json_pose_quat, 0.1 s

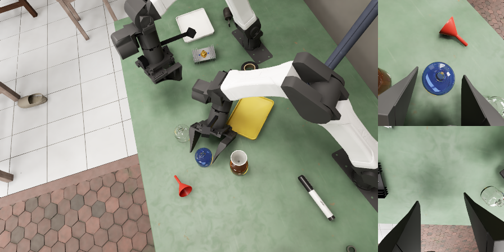R 393 -251 116, 6 12 -99, -22 97 11, 75. L 434 31 44, 59 41 -70, 57 -82 1, 75. Camera 471 314 789, -5 -47 -88, -89 42 -17
{"right": {"position": [0.393, -0.251, 0.116], "rotation": [0.037, -0.109, 0.992, 0.058], "gripper": 0.075}, "left": {"position": [0.434, 0.031, 0.044], "rotation": [0.113, -0.879, -0.279, -0.369], "gripper": 0.075}}

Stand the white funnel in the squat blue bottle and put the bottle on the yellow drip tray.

{"left": {"position": [0.435, 0.032, 0.041]}}
